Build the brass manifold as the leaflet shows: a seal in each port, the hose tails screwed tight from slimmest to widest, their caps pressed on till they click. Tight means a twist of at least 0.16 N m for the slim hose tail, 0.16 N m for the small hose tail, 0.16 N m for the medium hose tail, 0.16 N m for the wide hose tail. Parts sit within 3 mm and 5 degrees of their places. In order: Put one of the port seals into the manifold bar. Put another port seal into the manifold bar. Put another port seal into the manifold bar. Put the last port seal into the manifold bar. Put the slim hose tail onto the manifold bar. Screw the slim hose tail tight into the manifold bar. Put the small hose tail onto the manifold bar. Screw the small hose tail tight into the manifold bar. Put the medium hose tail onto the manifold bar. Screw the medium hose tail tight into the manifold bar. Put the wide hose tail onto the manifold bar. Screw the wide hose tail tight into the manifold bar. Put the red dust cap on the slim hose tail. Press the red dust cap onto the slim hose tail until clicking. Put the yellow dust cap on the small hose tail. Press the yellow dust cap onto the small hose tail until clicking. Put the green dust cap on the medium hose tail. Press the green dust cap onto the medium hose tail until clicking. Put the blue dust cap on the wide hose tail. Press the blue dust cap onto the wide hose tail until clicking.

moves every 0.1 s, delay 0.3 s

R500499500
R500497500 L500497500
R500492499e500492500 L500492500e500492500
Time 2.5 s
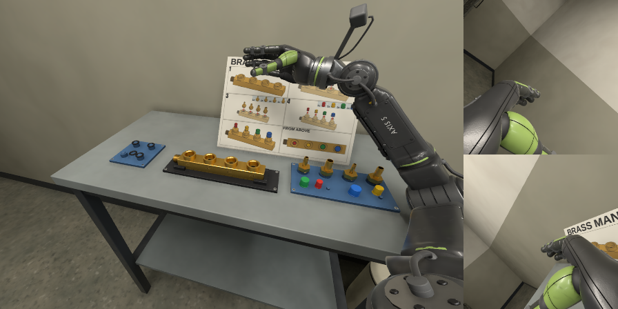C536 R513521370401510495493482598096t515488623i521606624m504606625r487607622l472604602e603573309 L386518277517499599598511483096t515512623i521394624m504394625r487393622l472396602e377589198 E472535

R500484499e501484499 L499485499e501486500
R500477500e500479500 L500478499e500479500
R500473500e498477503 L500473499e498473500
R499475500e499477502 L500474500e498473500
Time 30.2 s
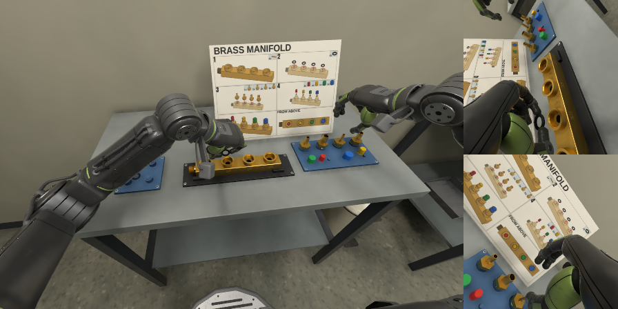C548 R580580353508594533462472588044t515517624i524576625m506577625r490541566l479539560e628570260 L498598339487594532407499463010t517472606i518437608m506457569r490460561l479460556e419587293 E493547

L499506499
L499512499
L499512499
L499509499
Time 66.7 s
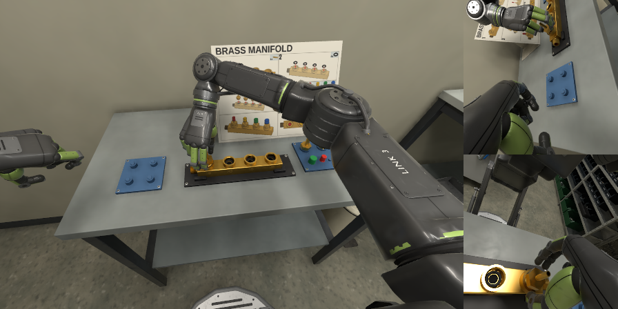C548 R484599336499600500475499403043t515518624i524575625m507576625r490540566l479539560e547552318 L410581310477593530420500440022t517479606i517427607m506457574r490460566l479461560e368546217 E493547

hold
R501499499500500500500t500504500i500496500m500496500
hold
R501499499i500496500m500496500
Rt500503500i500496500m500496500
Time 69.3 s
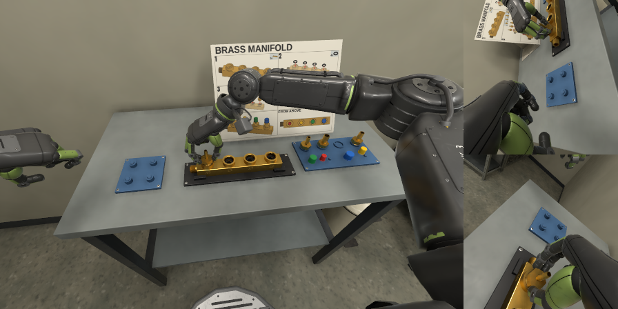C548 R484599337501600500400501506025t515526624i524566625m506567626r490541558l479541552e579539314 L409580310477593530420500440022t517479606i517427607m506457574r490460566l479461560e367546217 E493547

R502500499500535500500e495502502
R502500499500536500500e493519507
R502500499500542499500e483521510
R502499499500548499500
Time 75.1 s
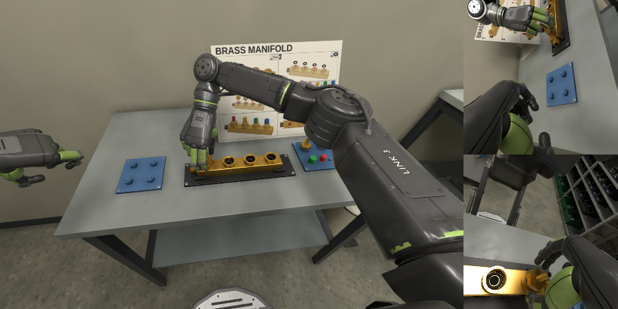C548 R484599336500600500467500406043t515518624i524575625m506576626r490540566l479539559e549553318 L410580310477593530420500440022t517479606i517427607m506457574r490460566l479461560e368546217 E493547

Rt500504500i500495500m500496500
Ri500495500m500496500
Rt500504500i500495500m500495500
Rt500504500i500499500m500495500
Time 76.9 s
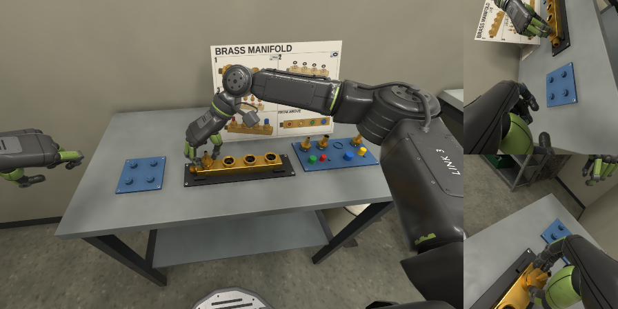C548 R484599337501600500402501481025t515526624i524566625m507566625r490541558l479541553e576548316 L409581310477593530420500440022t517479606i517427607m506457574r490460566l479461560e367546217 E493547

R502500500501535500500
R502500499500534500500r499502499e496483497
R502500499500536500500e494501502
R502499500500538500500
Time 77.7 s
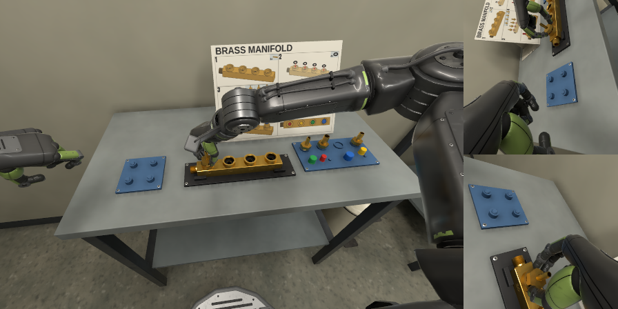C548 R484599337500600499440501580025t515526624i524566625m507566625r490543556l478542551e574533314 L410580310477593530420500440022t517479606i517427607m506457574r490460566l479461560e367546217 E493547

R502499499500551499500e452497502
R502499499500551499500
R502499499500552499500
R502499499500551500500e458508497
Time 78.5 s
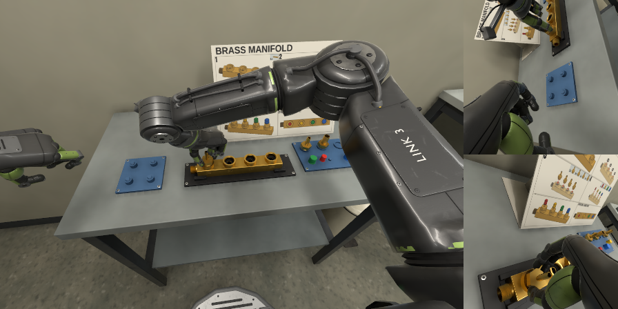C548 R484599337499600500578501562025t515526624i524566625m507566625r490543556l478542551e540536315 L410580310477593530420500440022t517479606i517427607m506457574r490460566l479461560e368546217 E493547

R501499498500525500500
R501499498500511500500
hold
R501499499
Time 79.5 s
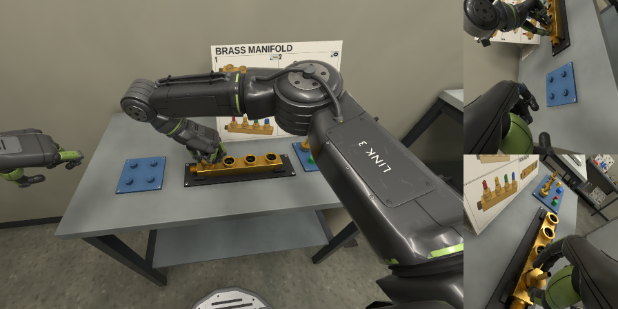C548 R484599337500600500600500508027t515525624i524567626m507567625r490543556l478542551e530539313 L410580310477593530420500440022t517479606i517427607m506457574r490460566l479461560e368546217 E493547

R502498499500495500500t500495500i499507500r500499504l500499503
R501497500500487500500i499504500r500498507l501497504
R501497500501476500500l501499505e510498503
R501498499501464500500r500500504
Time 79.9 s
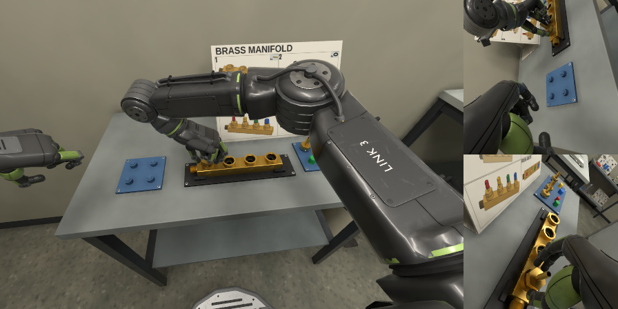C548 R484599336500600499599501512040t515519624i524574626m507574625r490542558l478541552e531539314 L410580310477593530420500440022t517479606i517427607m506457574r490460566l479461560e368546217 E493547

R501498499500453501500r500500502l500500503e525488504
R501498499500447501500r500500502e530477501
R502499499500446500500r500500502l500500502
R501499499500446500500r500500502
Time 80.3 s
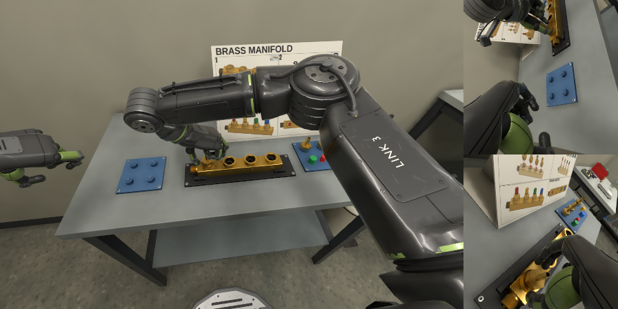C548 R484599337499600500581501559042t515518624i523575626m507576625r490541564l478539557e539536315 L410581310477593530420500440022t517479606i517427607m506457574r490460566l479461560e368546217 E493547

R501499499500446500500l501500501
R501499499500447500500r500499501
R501499499499447500500
R501499499499448501500e545507495
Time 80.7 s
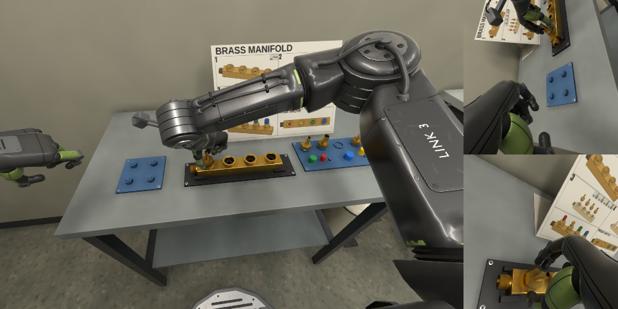C548 R484599337500600500512500599042t515518624i523575626m507576625r490541566l478539559e556531316 L410580310477593530420500440022t517479606i517427607m506457574r490460566l479461560e368546217 E493547

R501499499500451501500
R501499500500454501500
R501499500499459501500
R501499501499463501500
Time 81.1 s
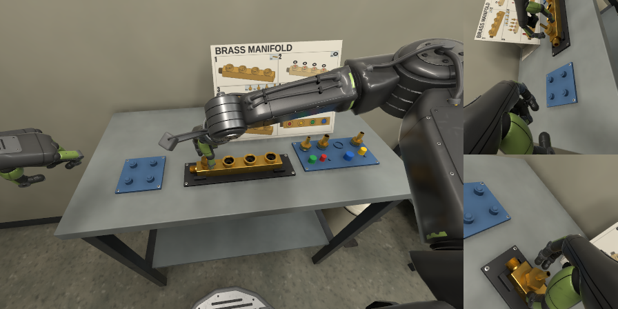C548 R484598337501600500439501580042t515518624i523575626m507576625r490540566l479539560e574533314 L409580310477593530420500440022t517479606i517427607m506457574r490460566l479461560e367546217 E493547

R501499500500464501500
R501498500500464501500
R501499500500464501500
R501500500500462500500
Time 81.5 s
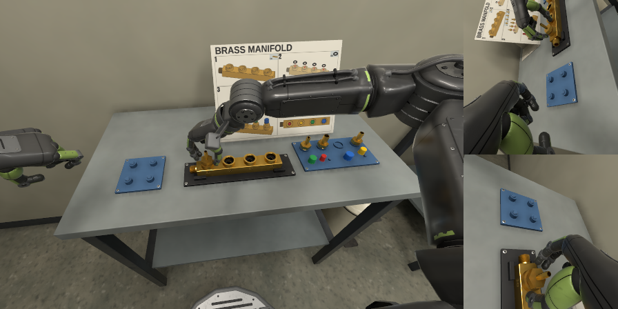C548 R484598337501600500406501533042t515518624i523575626m507576625r490540566l479539560e580539313 L409580310477593530420500440022t517479606i517427607m506457574r490460566l479461560e367546217 E493547

R501500499500457500500
R501499499500452500500
R501500499500448500500
R501500499500448500500e451507506
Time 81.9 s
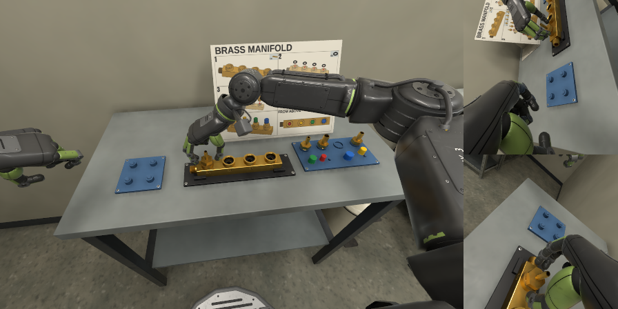C548 R484598337501600500403501476042t515518624i523575626m507576625r490540566l479539560e575550316 L409580310477593530420500440022t517479606i517427607m506457574r490460566l479461560e367546217 E493547

R501501499500456500500
R501501499500466500500
R502501499501481500500
R502499499501493499500
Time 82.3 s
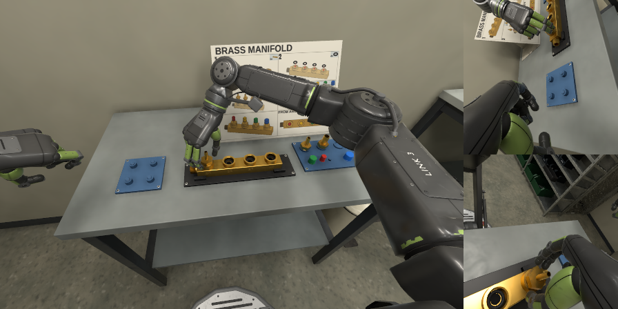C548 R484599337499600500442500418042t515518624i523575626m507576625r490540566l479539560e557554318 L409581310477593530420500440022t517479606i517427607m506457574r490460566l479461560e368546216 E493547

R502498500501499499500
R501499500
Rt500504500i500495500m499495500
hold
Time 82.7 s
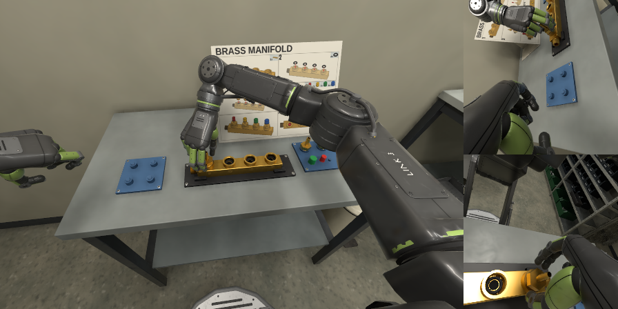C548 R484600336500600500458500409042t515518624i523575626m507576625r490540566l479539560e552555318 L410581310477593530420500440022t517479606i517427607m506457574r490460566l479461560e368546217 E493547

Rt500504500i500494500m500495500
Rt500504500i500494500m500495500
Ri500494500m500495500
Rt500503500i500499500m500495500
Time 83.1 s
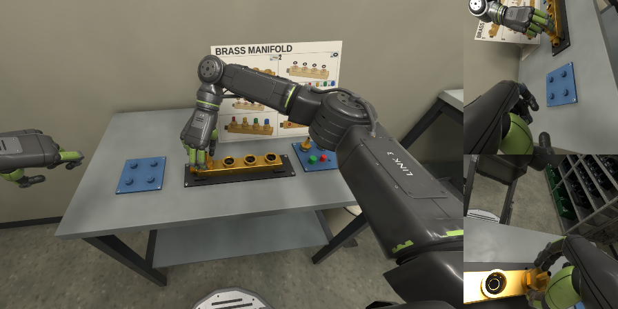C548 R484600337500600500457500410034t515522624i523570626m506571625r490540566l479539560e552554318 L410581310477593530420500440022t517479606i517427607m506457574r490460566l479461560e368546217 E493547

Rt500504500m500497499
Rt500502500i500496499m500498499
Rt500507498i500493498m500496498r500500498l500500499
Rt501512497i499490498m500493498r500500497l500500497
R502499499500503500500t501513497l501500497
R501499500500513500500i498490498m500492498r500500497e513498500
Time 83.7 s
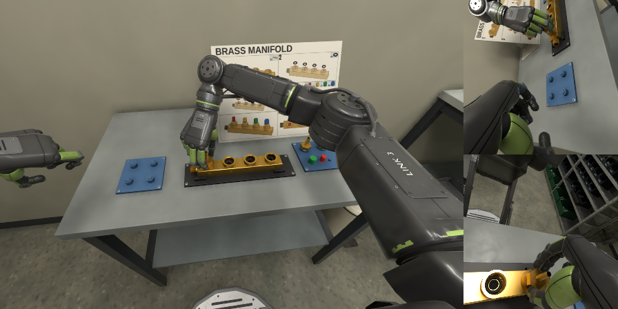C548 R484600337500600500457500410027t515525624i524567626m506567625r490540566l479539559e552554319 L410581310477593530420500440022t517479606i517427607m506457574r490460566l479461560e368546217 E493547

R501499500500525500500r500500497l501501497
R501499500501537500500t502513497
R501499500501546500500m499493497r500500497l500500498e545494496
R502499500500551501500r500501497l500500498
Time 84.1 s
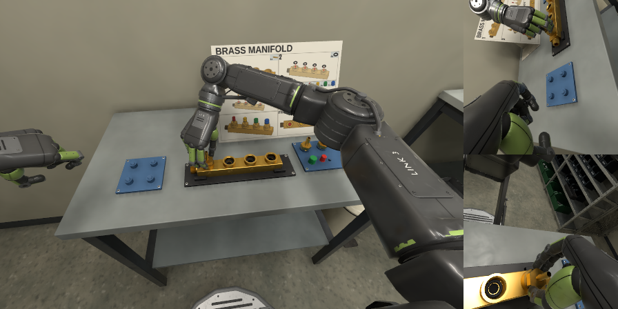C548 R484599337501600500441501419025t515526624i524566626m507566626r490540562l479539556e558554319 L410580310477593530420500440022t517479606i517427607m506457574r490460566l479461560e368546217 E493547

R502499500500550501500
R502499500500545501500e527475492
R502499500500542500500r500501498l500501498
R502499500500539500500
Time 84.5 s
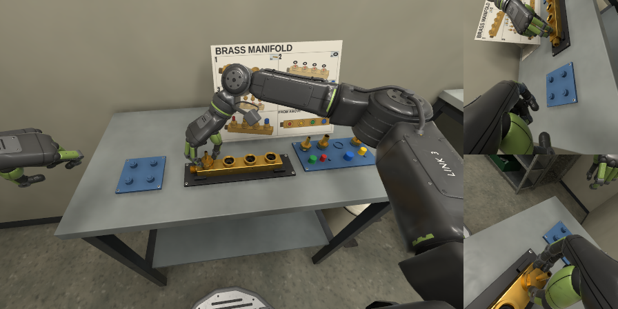C548 R484599337501600500403501476025t515526624i524566626m506566625r490540559l479540553e575550316 L410580310477593530420500440022t517479606i517427607m506457574r490460566l479461560e367546217 E493547

R502499500501537500500
R502499499501536500500r500501499l500501499e499480497
R502500499501537500500e496502502
R502499499500541500500e490515506
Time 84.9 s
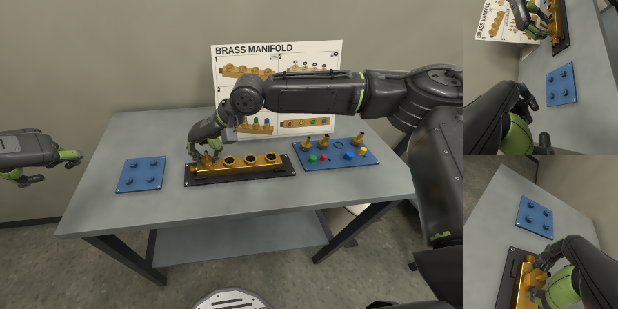C548 R484599337501600500406501533025t515526624i524566626m506566625r490541557l478541551e580538313 L409580310477593530420500440022t517479606i517427607m506457574r490460566l479461560e368546217 E493547

R502499500500545500500
R502499499501548500500
R502499499501549499500e461494507
R502499499500550499500
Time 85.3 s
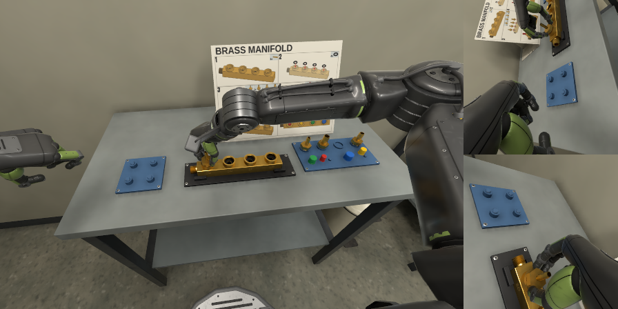C548 R484600337500600498440501580025t515526624i524566626m506566625r490542556l478542551e576540315 L410580310477593530420500440022t517479606i517427607m506457574r490460566l479461560e367546217 E493547

R502499499500551499500e452494503
R502499499500550499500e451492499
R502499499501550499500e453495497
R502499498500550499500e456493494
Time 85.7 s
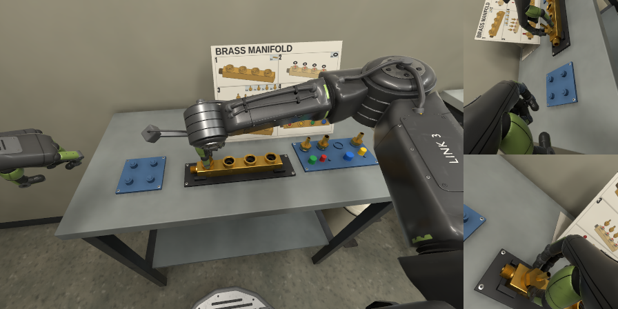C548 R484600337500600498510502599025t515526624i524566626m506566625r490542556l478542551e558538317 L410581310477593530420500440022t517479606i517427607m506457574r490460566l479461560e368546217 E493547

R502499499500550500500
R501499499501549500500
R501499499500547500500
R501499499500541500500e475505494
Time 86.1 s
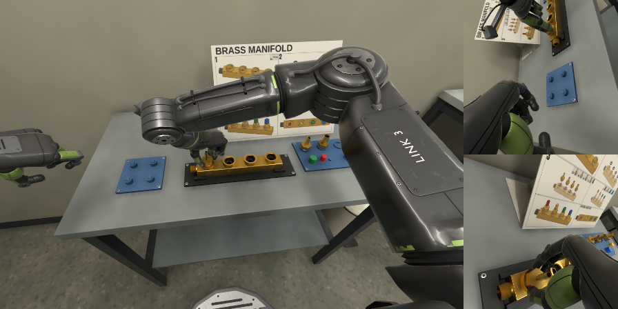C548 R485600337499600499575501566025t515525624i523566626m506566625r490542556l478542551e541536316 L410580310477593530420500440022t517479606i517427607m506457574r490460566l479461560e368546217 E493547

R501499499500530500500e481497494
R501498499501515500500
hold
R501499499500500500500
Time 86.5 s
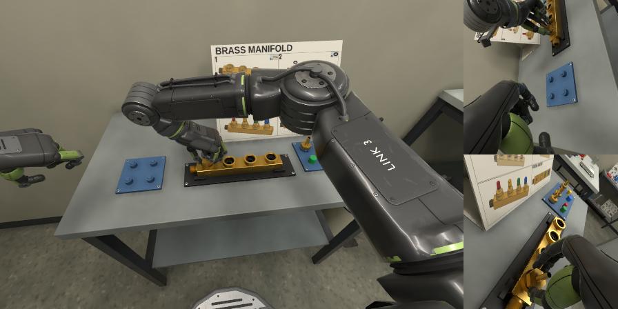C548 R484600337499600499599501512025t514526624i523566626m506566625r490542556l478542551e531539314 L410580310477593530420500440022t517479606i517427607m506457574r490460566l479461560e368546217 E493547

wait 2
Rt502508498i500495499m500496499
R501499499500499500500t500501500i500499500m500499500
Rt500498500i500502500m500502500
R501499499500499500500t500496500i499504500m500504500
R501498499500497501500t500493500i499510500m500508500r500499501l500499501
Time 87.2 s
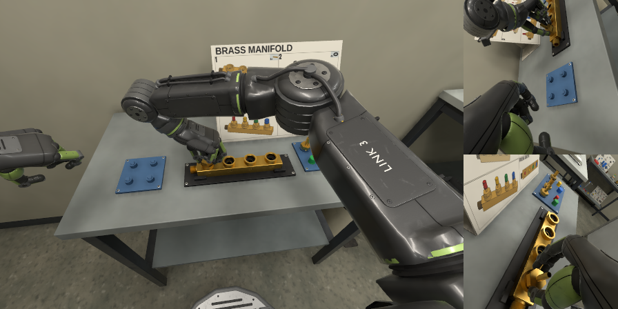C548 R484600337500600500600501508026t515525624i524566626m506566625r490542556l478542551e530539313 L410580310477593530420500440022t517479606i517427607m506457574r490460566l479461560e368546217 E493547

R501497499500492501500i500509499m500507500r500497503
R502497499500482500500t500497500i500505499r500499506l500499504
R502498499500471500500r500499505l501499504e512499504
R501498500500460500500l501499506
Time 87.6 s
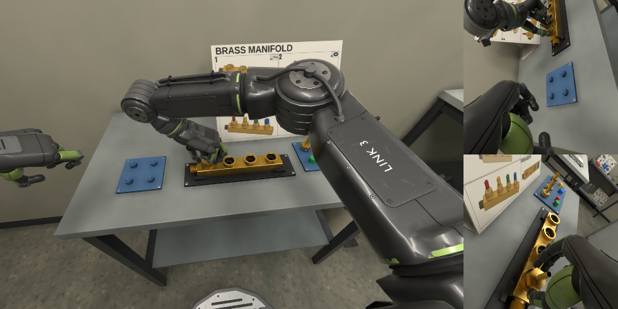C548 R484599337499600500599501512038t514520624i523573626m506572626r490541557l478541551e531538314 L410580310477593530420500440022t517479606i517427607m506457574r490460566l479461560e368546217 E493547

R501498500500451500500r500500502e527485503
R501499499500447500500r500500502l500499504e532478501
R501499498500446500500r500500502l500500502e539489503
R501499499500445500500r500500502
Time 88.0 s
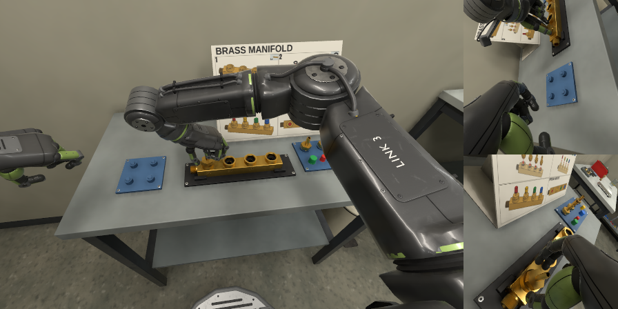C548 R484599337499600499582501558042t514518624i523576625m506575625r490540562l479540557e540535315 L410580310477593530420500440022t517479606i517427607m506457574r490460566l479461560e368546217 E493547

R501499499500445501500
R501499499500446501500i501499500r500500501e549502498
R501499499500447500500
R501499499500449500500
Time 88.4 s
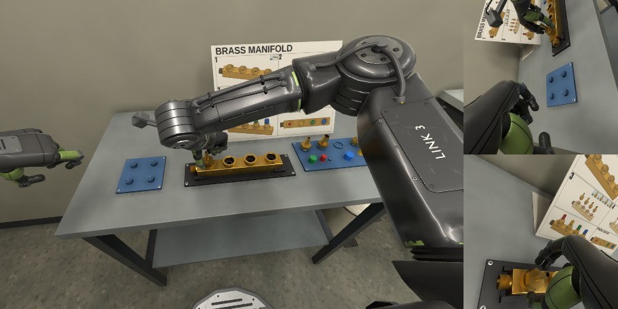C548 R484599337501600499513501599042t514518624i523576625m506575625r490540565l479539559e559532316 L410580310477593530420500440022t517479606i517427607m506457574r490460566l479461560e368546217 E493547

R501499499499453501500e533507494
R501499500499457501500
R501498501499461501500
R501499500499464501500
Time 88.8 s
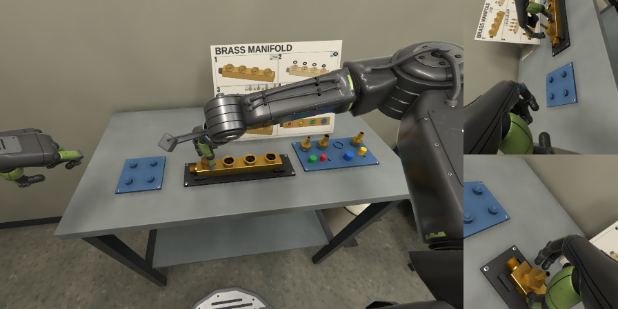C548 R484599337502600500440501580042t514518624i524575625m506575625r490540566l479539559e575535314 L409580310477593530420500440022t517479606i517427607m506457574r490460566l479461560e367546217 E493547

R501499500500464501500
R501499500500463501500
R501499500500463500500
R501500499500460500500
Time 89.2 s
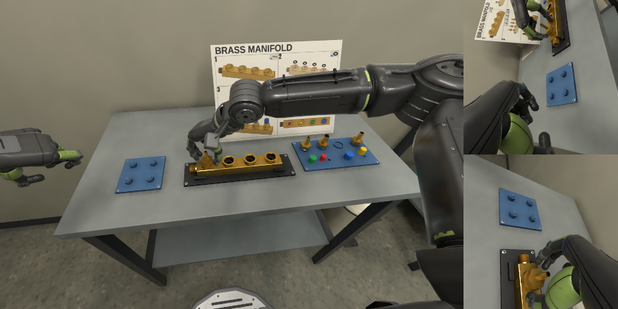C548 R484598337501600500406501534042t514518624i524575625m506575625r490540566l479539559e580540313 L409580310477593530420500440022t517479606i517427607m506457574r490460566l479461560e367546217 E493547

R501500499500454500500
R501500499500450500500
R501500499500447500500
R501500499500450501500e451504505
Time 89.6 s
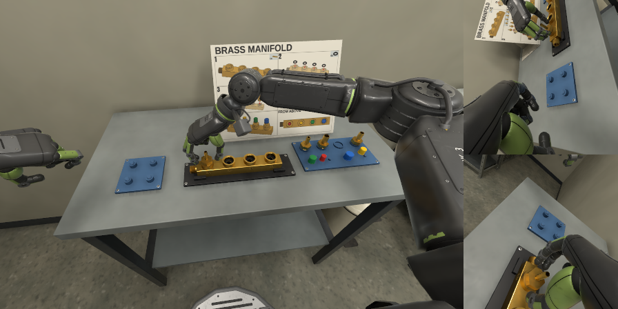C548 R484599337501600500403501477042t514518624i524575625m506575625r490540566l479539559e573551316 L409580310477593530420500440022t517479606i517427607m506457574r490460566l479461560e367546217 E493547

R501501499500458500500
R502501499501470500500
R502500499501485499500
hold
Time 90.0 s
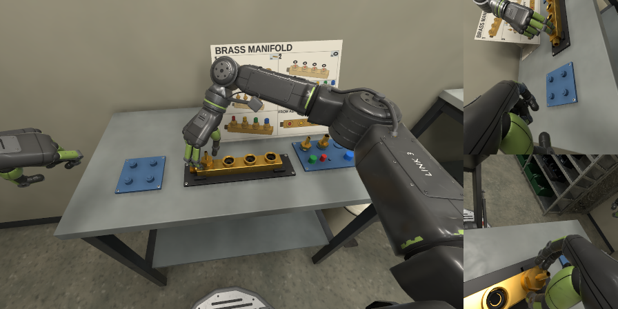C548 R484599337499600500443499418042t514518624i524575625m506575625r490540566l479539559e555554318 L409581310477593530420500440022t517479606i517427607m506457574r490460566l479461560e368546216 E493547

hold
hold
Rt501505500i500495500m500495500
hold
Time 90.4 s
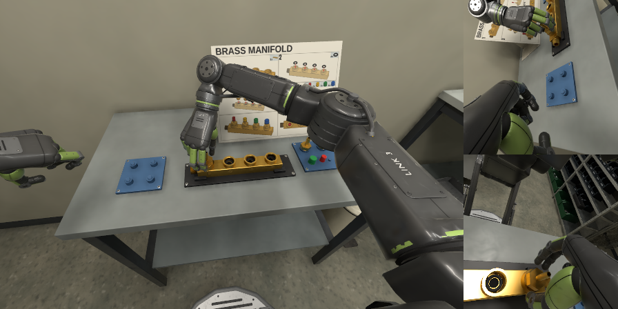C548 R484600337500600500461500408042t514518624i524575625m506575625r490540566l479539559e551554318 L410581310477593530420500440022t517479606i517427607m506457574r490460566l479461560e368546217 E493547

Rt500505500i500495500m500495500
Rt500504500i500495500m500495500
Rt500504500i500495500m500495500
Rt500504500i500495500m500495500
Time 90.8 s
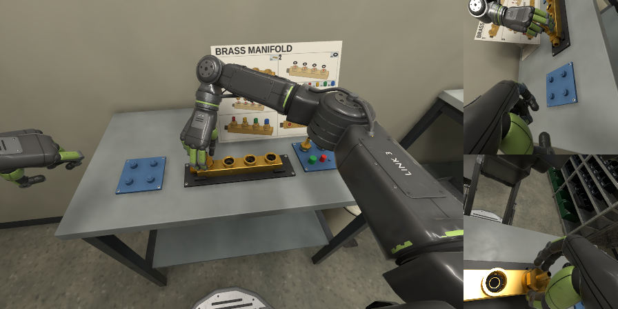C548 R484600337500600501460501408034t515522624i524571625m506571625r490540566l479539559e551554318 L410581310477593530420500440022t517479606i517427607m506457574r490460566l479461560e368546217 E493547

Rt500501500i499501500m500500499
Rt500507498i499496499m500496498
Rt501516496i498492498m500492497r500500498l500500497
Rt502522493i498488497m499488496r500500497l501500497
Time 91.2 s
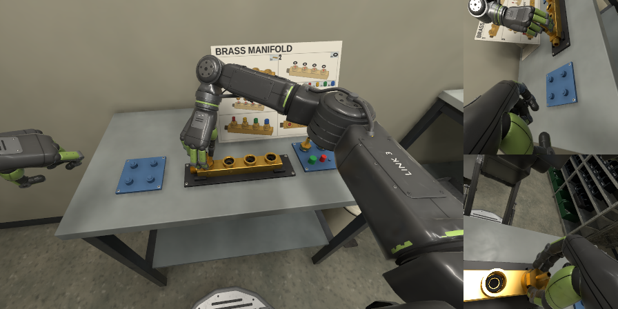C548 R484600337500600501460501408026t515526624i524568625m506567625r490540566l479539559e551554318 L410581310477593530420500440022t517479606i517427607m506457574r490460566l479461560e368546217 E493547

R501499499500505500500
R501500499500516500500t502521494i499487497m499488496r500500497l501501498
R501500500500529500500r500500497l500500498e530498500
R501500500501541500500l500500498
R501500500501549500500t502522493i498488496r500500497l500500498
R501500500500551501500
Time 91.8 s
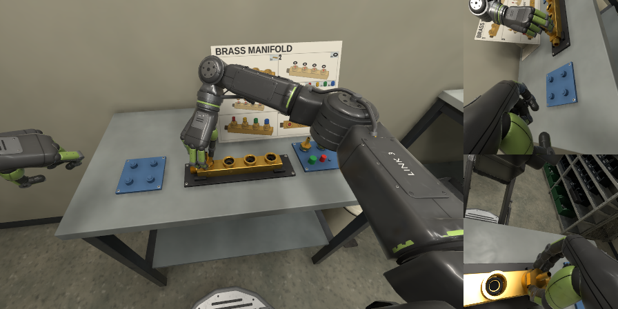C548 R484600337501600500446501416024t515527624i524566626m506566625r490540562l479540556e558554319 L410581310477593530420500440022t517479606i517427607m506457574r490460566l479461560e368546217 E493547

R502500501500549501500r500501497l500501498e537485492
R502500500500545501500e526472492 Le500498499
R502500500501542500500
R502500500501538500500t501522493r499501499l500501499
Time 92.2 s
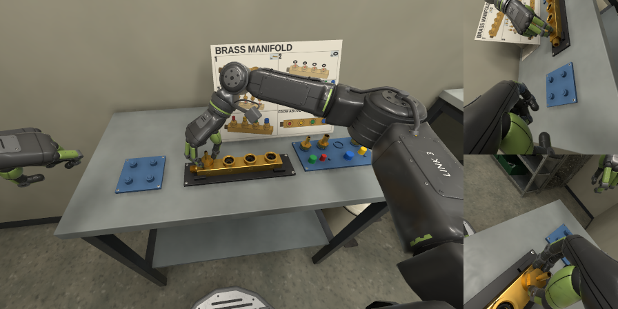C548 R484599337501600500405501470024t515527624i524566625m506566625r491540559l479540553e575550316 L409580310477593530420500440022t517479606i517427607m506457574r490460566l479461560e367546217 E493547

R502500500500536500500
R502500500500536500500e497488499
R502500500500539500500r500502499l500500499e495507503
R502500500500542500500e488513506
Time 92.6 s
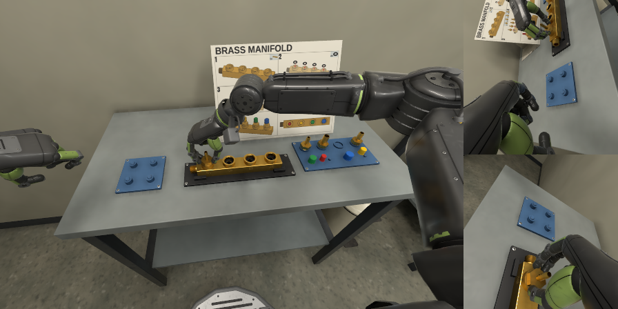C548 R484599337501600500404501529024t515527624i524566625m506566625r490541557l478541552e580538313 L409580310477593530420500440022t517479606i517427607m506457574r490460566l479461560e368546217 E493547

R503500500500546500500
R502500500500549499500
R502500500500551499500
R503500500500552499500e453495505
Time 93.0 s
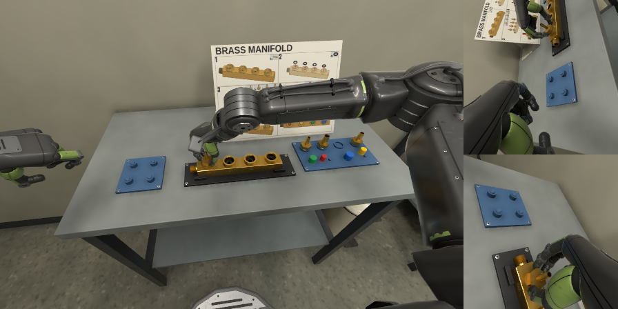C548 R484599337500600499437501577024t515527624i524566625m506566625r490543556l478542551e575540315 L409580310477593530420500440022t517479606i517427607m506457574r490460566l479461560e368546217 E493547

R503500499500552499500e451492502
R503500499500551499500
R503500499500549499500e456498497
R503500498500545499500e459488493
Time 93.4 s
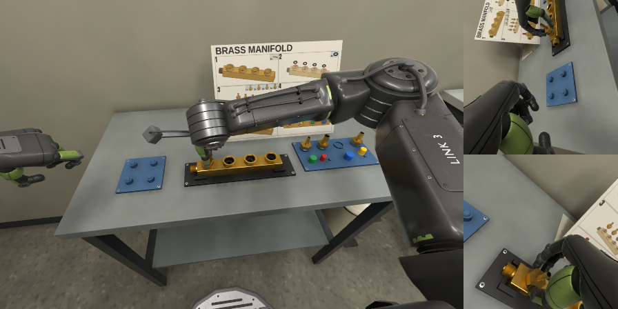C548 R484600337500600499507501600024t515527624i524566625m506566625r490543556l478542551e557538318 L410580310477593530420500440022t517479606i517427607m506457574r490460566l479461560e368546217 E493547

R503500498500540499500
R502499498500534500500t505522493i499491497e476513498
R501499500500529500500
R501499500500525500500t509522494m500492497
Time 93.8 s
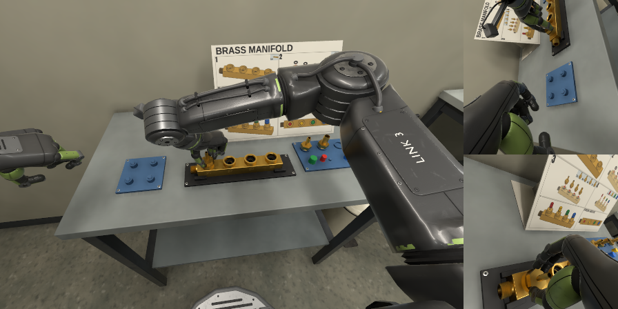C548 R485600337500600499569501572023t512527624i524565625m506565625r490543556l478542551e541536316 L410581310477593530420500440022t517479606i517427607m506457574r490460566l479461560e368546217 E493547

R501499500500520500500
R501499500500516500500t513522494i497492498e490497496
R502499500501511500500
Rt515521493i497491497m500491496
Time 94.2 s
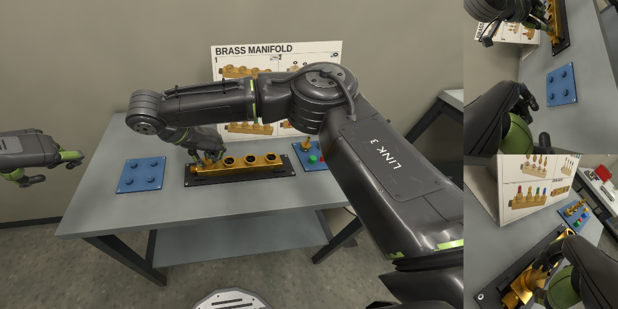C548 R484600337500600499592501538021t507528623i525563624m506564625r490543556l478542551e535542315 L410581310477593530420500440022t517479606i517427607m506457574r490460566l479461560e368546217 E493547

R502499500500502501500t516521493
hold
Rt514521494m499492497
Rt508510498i499496499m500496499
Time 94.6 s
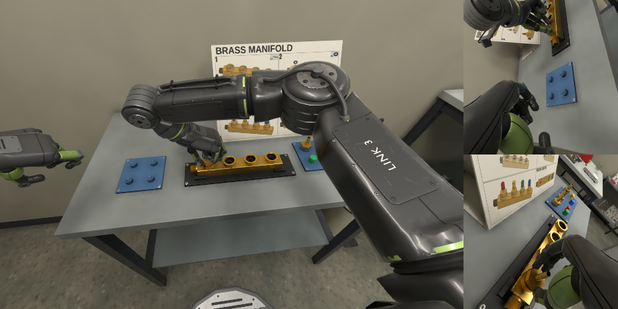C548 R485600337500600500596500527021t507528623i524564625m506564625r490543556l478542551e533540315 L410580310477593530420500440022t517479606i517427607m506457574r490460566l479461560e368546217 E493547

Rt499500500i500501500m500501500
Rt500498500i500502500m500503500
Rt500496500i500504500m500504500
R501499499500500500500t504490500i500512500m500512500r500499502l500499502
R500499499t507489501i500510501r500499504l500499503
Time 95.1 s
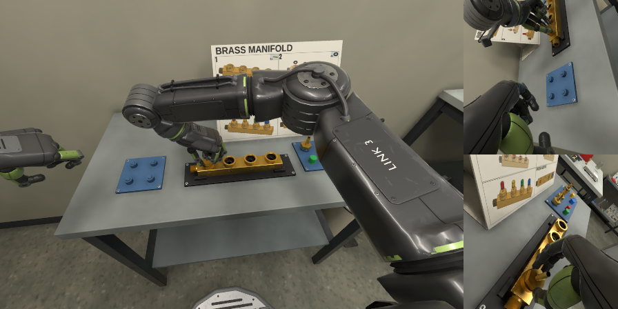C548 R485600337499600500597501526023t506526623i525565625m506565625r490543556l478542551e533540315 L410580310477593530420500440022t517479606i517427607m506457574r490460566l479461560e368546217 E493547

Rt507493501r500497505l501497504
R501499499t505498500i499502500r500499506l501499505
Rt502501500
Rr500500504l500500503
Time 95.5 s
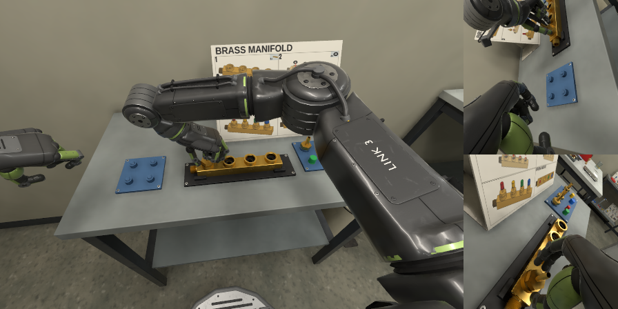C548 R484600337499600500597501526044t511516624i525576625m506576625r490542559l478540553e533540314 L410580310477593530420500440022t517479606i517427607m506457574r490460566l479461560e368546217 E493547

R501492499500499500500
R501481499500497500500t501501500r500500502l500500502e500484497
R508471501502493500500r500500501e510474497
R519465504504489500500e524469498
